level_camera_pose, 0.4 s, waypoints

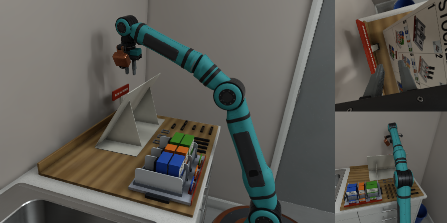R -168 268 1215, 6 98 18, 95 0 -30, 28. Base. Camera 554, 2 36 93, 100 -6 0
R458567554506598518595500470028 B500500500

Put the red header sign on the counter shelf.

R443583568506598519595500470028
